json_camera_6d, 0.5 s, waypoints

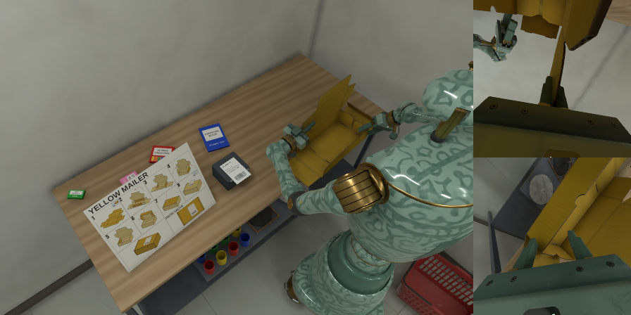R 585 -120 1557, -55 31 78, -84 -15 -53, 60. L 324 -149 1490, 75 -61 24, -65 -62 44, 2. Base. Camera 2057, 1 -60 -80
{"right": {"position": [0.585, -0.120, 1.557], "rotation": [0.043, 0.939, -0.340, -0.837, -0.152, -0.526], "gripper": 0.060}, "left": {"position": [0.324, -0.149, 1.490], "rotation": [0.119, 0.487, 0.865, -0.648, -0.622, 0.440], "gripper": 0.002}, "base": [0.000, 0.000, 0.000]}

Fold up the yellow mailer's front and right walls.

{"right": {"position": [0.599, -0.112, 1.553], "rotation": [0.561, 0.815, -0.145, -0.610, 0.290, -0.737], "gripper": 0.047}, "left": {"position": [0.325, -0.148, 1.491], "rotation": [0.119, 0.492, 0.862, -0.641, -0.625, 0.445], "gripper": 0.000}, "base": [0.000, 0.000, 0.000]}
